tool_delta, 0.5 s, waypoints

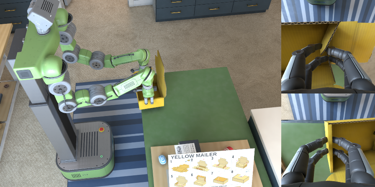R -23 1447 1104, 0 100 0, -12 0 99, 5, tips 18 -7 144, 18 15 144, -18 16 145, -18 -5 145. L -43 1507 1328, 2 100 0, -10 0 100, 0, tips 16 -8 140, 18 -22 144, -18 -6 139, -18 9 140. Base. Camera 2350, -4 78 63, 100 5 0

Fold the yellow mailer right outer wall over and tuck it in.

R490507509500499498495t500511494i500488496m500486495r500519489 L501499505499501500500t501482486i500524491m500513493r500486493
